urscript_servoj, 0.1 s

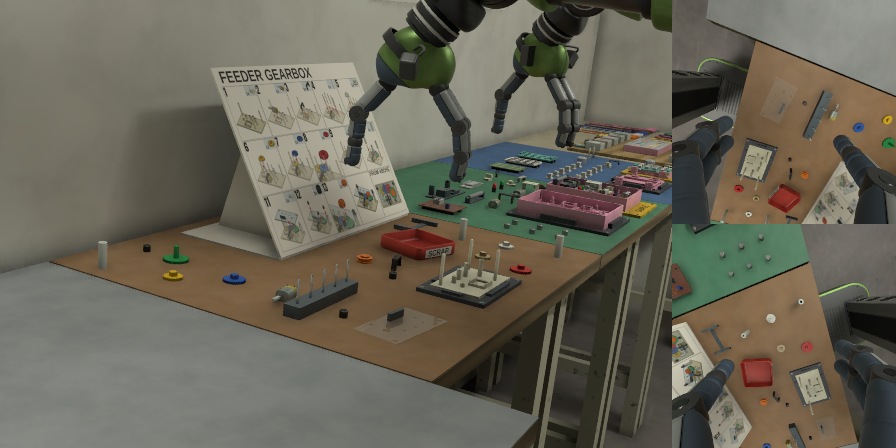R joints -4 -24 118 -15 -56 -156, 374 -224 205, -1 0 -100, -97 26 1, 109, tips 0 -64 146, 12 62 146, -12 62 146. L joints -6 -24 118 -16 -56 -155, 375 216 207, 0 0 -100, 97 26 0, 109, tips 0 64 146, 12 -63 147, -12 -63 147. Torso joints 844. Base. Camera -83 1165 391, 48 -84 -25, -85 -51 9
servoj([-0.0785, -0.4266, 2.0547, -0.2636, -0.9800, -2.7297]) # right
rq_move(34) # right
set_thumb([0.000, -0.064, 0.146]) # right
set_index([0.012, 0.062, 0.146]) # right
set_middle([-0.012, 0.062, 0.146]) # right
servoj([-0.0979, -0.4250, 2.0554, -0.2748, -0.9820, -2.7101]) # left
rq_move(34) # left
set_thumb([0.000, 0.064, 0.146]) # left
set_index([0.012, -0.063, 0.147]) # left
set_middle([-0.012, -0.063, 0.147]) # left
set_torso([0.844])
set_base([0.000, 0.000, 0.0000])

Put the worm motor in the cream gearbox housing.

servoj([-0.0830, -0.4365, 2.0638, -0.2688, -0.9767, -2.7231]) # right
rq_move(33) # right
set_index([0.012, 0.063, 0.146]) # right
set_middle([-0.012, 0.063, 0.146]) # right
servoj([-0.0954, -0.4356, 2.0644, -0.2734, -0.9761, -2.7110]) # left
rq_move(33) # left
set_thumb([0.000, 0.065, 0.146]) # left
set_base([0.010, -0.004, 0.0040])
